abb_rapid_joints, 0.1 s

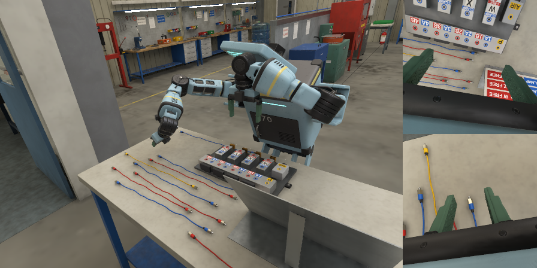R joints 137 43 -127 89 -102 104 132, 530 -452 101, -12 -70 -70, -99 8 9, 46. L joints 132 12 -68 89 -73 115 -96, 432 23 307, 0 0 -100, 0 100 0, 110. Torso joints 418. Base. Camera 1187 481 686, -65 -61 -45, -64 76 -10
T_ROB_R: MoveAbsJ [137.2,42.7,-127.4,88.8,-102.2,103.8,132.0], vmax, fine, tool0;
T_ROB_R: g_MoveTo 45.8;
T_ROB_L: MoveAbsJ [132.2,11.9,-67.6,88.8,-72.7,115.1,-96.0], vmax, fine, tool0;
T_ROB_L: g_MoveTo 110.0;
Set_torso [417.8];
Set_base [0.0,0.0,0.0];

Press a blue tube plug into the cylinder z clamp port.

T_ROB_R: MoveAbsJ [134.5,39.8,-130.5,91.2,-108.0,104.5,137.8], vmax, fine, tool0;
